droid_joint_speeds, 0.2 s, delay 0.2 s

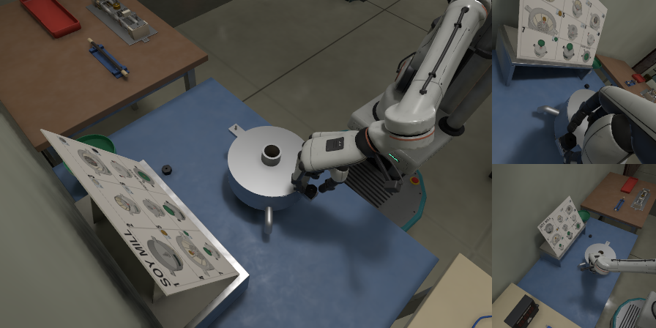R joints -20 7 105 -60 72 68, 613 74 163, 0 0 -100, 64 -77 0, 18, tips 14 39 176, 29 93 178, 10 63 99, -14 58 88, -31 58 79. Torso joints 344. Base. Camera 1032 284 888, -37 -42 -83, -78 62 4

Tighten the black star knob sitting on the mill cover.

[0.00, 0.00, 0.00, 0.00, 0.00, 0.00, 1.00, 0.041, 0.048, -0.004, -0.030, -0.050, -0.014, 0.000, 0.000, 0.000, 0.000, 0.000, 0.000, 0.000, 0.000, 0.000, 0.000, 0.000, 0.000, 0.00]
